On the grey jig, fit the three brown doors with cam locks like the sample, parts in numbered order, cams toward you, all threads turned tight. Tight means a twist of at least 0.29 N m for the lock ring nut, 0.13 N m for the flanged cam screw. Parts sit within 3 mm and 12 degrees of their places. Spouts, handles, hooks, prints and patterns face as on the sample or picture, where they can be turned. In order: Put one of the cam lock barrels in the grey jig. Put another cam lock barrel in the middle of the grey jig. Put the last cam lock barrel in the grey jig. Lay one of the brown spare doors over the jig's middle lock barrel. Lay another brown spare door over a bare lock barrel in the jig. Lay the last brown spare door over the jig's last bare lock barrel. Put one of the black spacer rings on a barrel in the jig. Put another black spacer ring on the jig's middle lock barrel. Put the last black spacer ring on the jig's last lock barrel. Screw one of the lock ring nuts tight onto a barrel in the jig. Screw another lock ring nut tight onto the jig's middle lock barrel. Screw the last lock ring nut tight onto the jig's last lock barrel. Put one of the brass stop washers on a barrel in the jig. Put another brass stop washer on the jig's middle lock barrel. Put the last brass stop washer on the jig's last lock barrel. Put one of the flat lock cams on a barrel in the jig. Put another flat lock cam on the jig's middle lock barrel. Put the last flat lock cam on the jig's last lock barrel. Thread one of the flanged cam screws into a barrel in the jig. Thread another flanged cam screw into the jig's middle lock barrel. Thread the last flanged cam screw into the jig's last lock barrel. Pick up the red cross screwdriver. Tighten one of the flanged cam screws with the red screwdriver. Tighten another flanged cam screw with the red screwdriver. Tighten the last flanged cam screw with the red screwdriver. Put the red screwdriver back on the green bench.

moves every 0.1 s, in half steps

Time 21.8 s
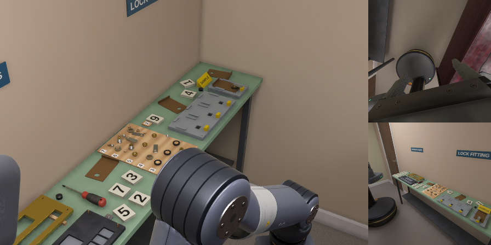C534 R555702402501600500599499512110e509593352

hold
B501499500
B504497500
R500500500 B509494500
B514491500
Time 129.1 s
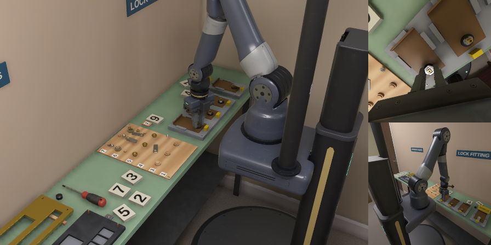C534 R519745609500600500585500553021e532604600

R500502500500606500500
R500502500500606500500
R500502500500604500500
R500502500500604500500
R501502502499604498500
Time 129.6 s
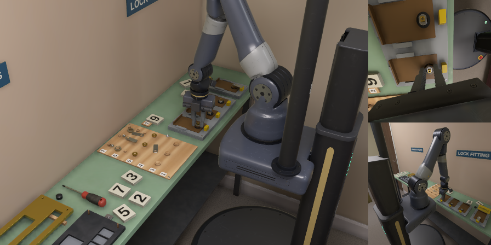C534 R519745609499600500591501458021e532604600

R501502502499604498500
R501502502502606499500
R500502500502606499500
R500502500502606499500
R500502500500606500500
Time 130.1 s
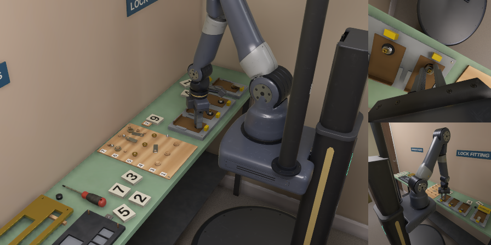C534 R519745610500600500516500401021e532604600

R500502500500598500500
R500502500500562500500
hold
R500502500500504500500
hold
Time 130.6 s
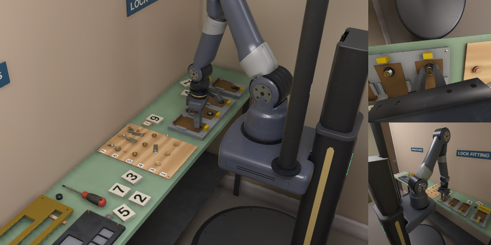C534 R519745610500600500469500405021e532604600

hold
R500500500500500500500
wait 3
R500500500500500500511
hold
hold
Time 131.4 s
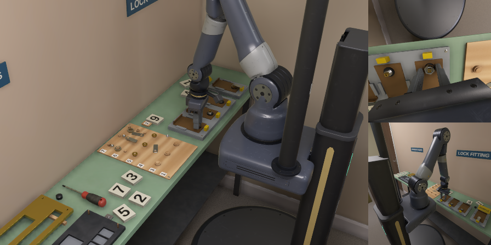C534 R519745610500600500468500405032e531604600

hold
R503498500500496500500
R503498500498458501500
R502498499498414501500
R502498499500390500500
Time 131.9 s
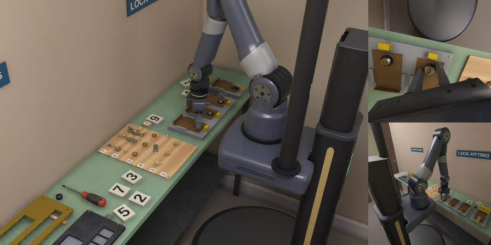C534 R519745609500600500510500400032e532603600

R500500500500382500500
R500500500498384501500
R500500500498382501500
R502498499498384501500
R502500499498382501500
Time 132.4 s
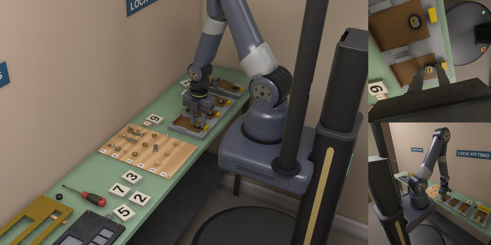C534 R519745609500600500593500463032e532603600

R501500502498382501500
R501500502500384500500
R500498500501382502500
R502498499498384501500
R502500499498382501500
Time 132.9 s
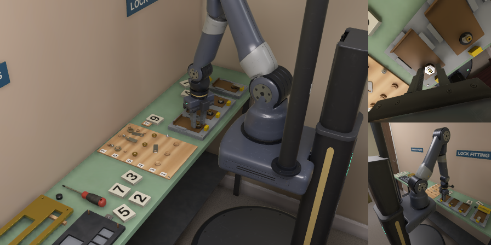C534 R519745609500600500576500565032e532603600

R500500500500384500500
R501500502500382500500
R501500502498382501500
R502500499498382501500
R502498499500382500500
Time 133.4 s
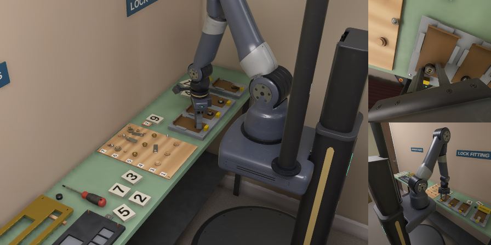C534 R519745609500600500477500597032e532604600

R500498500500384500500
R500500500498382501500
R500500500498382501500
R501500502501384502500
R501500502501382502500
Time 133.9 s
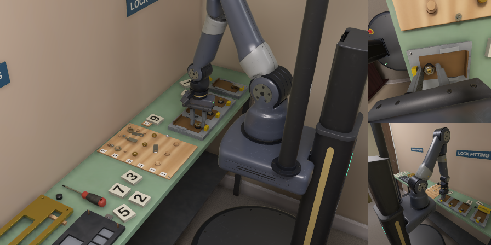C534 R519745610500600500403500524032e532603600

R502500499498386501500
R502500499500424500500
R503500500500470500500
hold
R500500500500500500500
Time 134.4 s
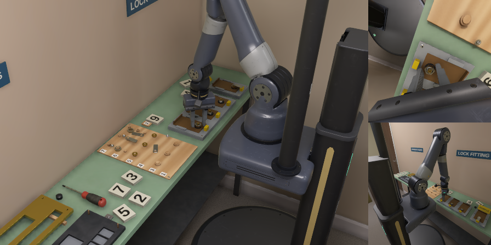C534 R519745609500600500402500479032e532604600

hold
hold
R500498500500500500468
hold
hold
R503500500
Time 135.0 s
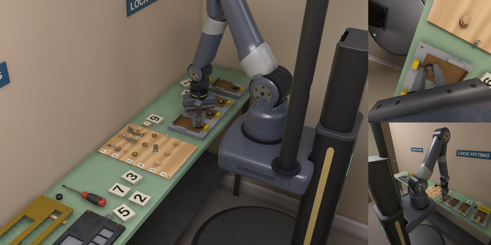C534 R519745609500600500402500479022e532604600

R500500500500504500500
R500500500500536500500
R500502500500578500500
R501502502500602500500
R501502502500606500500
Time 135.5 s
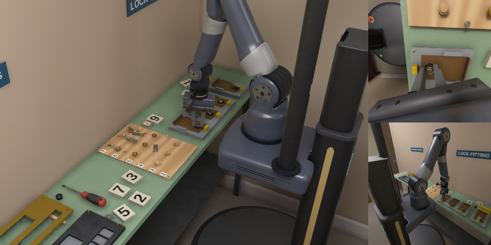C534 R519745609500600500404500527021e532604600

R501502502502608499500
R500502500502610499500
R500502500502610499500
R500502500500606500500
R500502500500608500500
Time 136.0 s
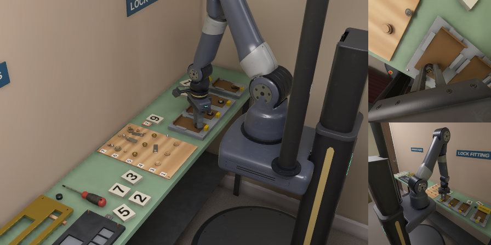C534 R519745609500600500471500596021e532604600

R500502500500608500500
R500502500500610500500
R502502499500608500500
R502502499500608500500
R502502499499610498500
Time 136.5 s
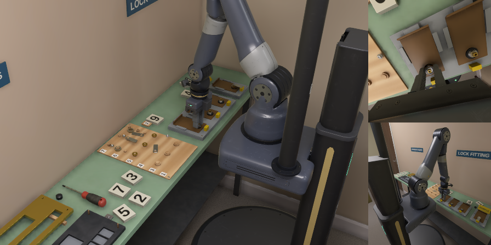C534 R519745609499600500565500576021e532604600

R502502499499610498500
R502502499500608500500
R502502499500606500500
R500502500500608500500
R500502500500608500500
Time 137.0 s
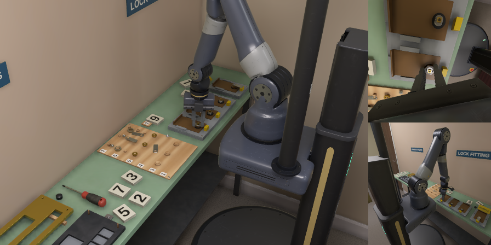C534 R519745610500600500599500485021e532604600

R500502500500608500500
R500502500500608500500
R500502500500608500500
R500502500500608500500
R500502500500610500500
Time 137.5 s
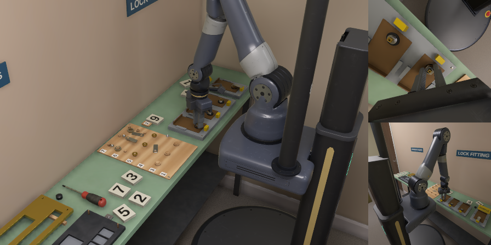C534 R519745609500600500541500409021e532604600

R500502500500610500500
R500502500500604500500
R500502500500570500500
R500502500500528500500
hold
